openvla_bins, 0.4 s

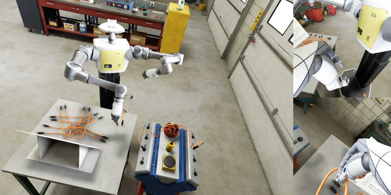R -206 170 1226, -15 73 67, -13 65 -75, 0, tips 18 44 124, 19 58 125, 7 49 68, -11 47 60. L -1 -194 1506, -26 17 95, 95 -12 28, 15, tips 15 -29 134, 16 -73 135, 7 -46 80, -11 -44 71. Base. Camera 1200, 14 -73 -66

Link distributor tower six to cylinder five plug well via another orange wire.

117 185 137 128 128 128 0 128 128 128 128 128 128 128 128 128 128 128 128 128 128 128 128 128 128 37 128 128 128 128 128 128 128 128 128 128 128 128 128 128 128
